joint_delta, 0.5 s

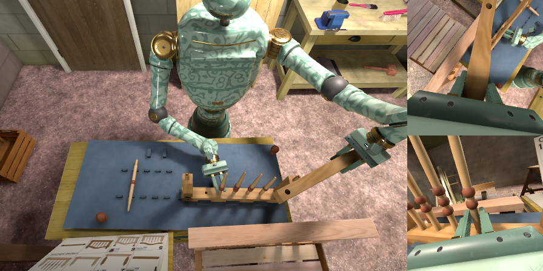R joints 36 16 -66 84 -43 -55 110, 589 -29 124, 98 18 -5, 18 -98 0, 20. L joints 93 32 -36 48 132 -147 4, 611 328 413, 15 -39 -91, -93 -36 0, 37. Torso joints 367. Base. Camera 859 -162 1064, -50 7 -86, 7 100 4

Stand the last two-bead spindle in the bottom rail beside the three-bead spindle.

R484508506533536484467514 L500501499502503499502463 B500500500
